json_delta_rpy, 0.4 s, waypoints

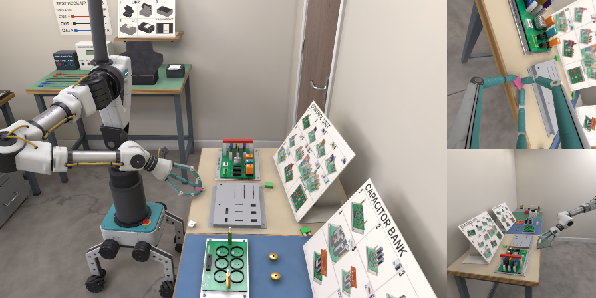R 432 -302 18, 71 28 -64, 62 -68 38, 20, tips 0 -21 199, 5 3 197, -19 12 199. Base. Camera 651 -1330 799, -10 86 -51, 99 10 -2

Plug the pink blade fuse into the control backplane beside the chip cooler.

{"arm": {"position": {"x": 4.7, "y": -2.8, "z": 31.5}, "rotation": {"roll": 7.3, "pitch": 7.2, "yaw": -4.7}, "grip": 0.02, "thumb": {"thumb_x": 0.0, "thumb_y": 3.4, "thumb_z": -0.7}, "index": {"index_x": 0.3, "index_y": 0.2, "index_z": 0.1}, "middle": {"middle_x": 4.3, "middle_y": -6.1, "middle_z": -1.9}}, "base": {"forward": 0.0, "left": 0.1, "turn_left": 0.0}}
